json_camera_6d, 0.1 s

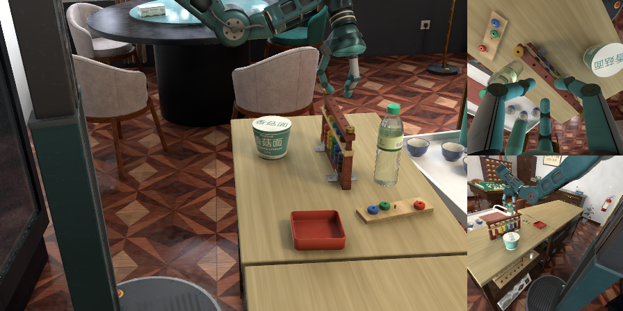R 276 -171 1284, 4 89 46, -33 -42 85, 38, tips 0 -27 152, 23 14 152, -23 14 152. Base. Camera 1492, -4 -89 -46
{"arm": {"position": [0.276, -0.171, 1.284], "rotation": [-0.944, 0.181, -0.274, -0.327, -0.422, 0.846], "gripper": 0.038, "thumb": [0.000, -0.027, 0.152], "index": [0.023, 0.014, 0.152], "middle": [-0.023, 0.014, 0.152]}, "base": [0.000, 0.000, 0.000]}

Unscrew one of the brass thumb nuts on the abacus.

{"arm": {"position": [0.276, -0.172, 1.286], "rotation": [-0.944, 0.181, -0.274, -0.327, -0.421, 0.846], "gripper": 0.038, "thumb": [0.000, -0.028, 0.152], "index": [0.024, 0.014, 0.152], "middle": [-0.024, 0.014, 0.152]}, "base": [0.003, 0.000, -0.066]}
